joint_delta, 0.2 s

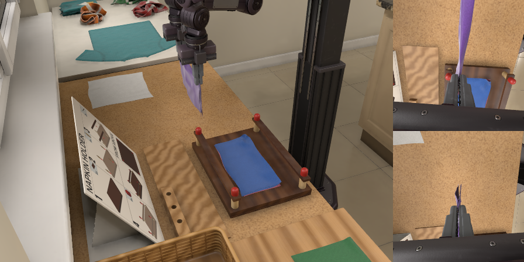R joints 4 -3 -23 104 0 -108 113, 435 -64 226, 0 1 -100, -100 0 0, 2. L joints 84 36 -106 101 -71 -9 64, 439 140 229, 0 -1 -100, -100 1 0, 2. Torso joints 917. Base. Camera 751 1191 814, -22 -78 -58, -95 31 -5

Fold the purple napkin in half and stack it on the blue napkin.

R499500499501500500501498 L500500500501500500501498 B499555500
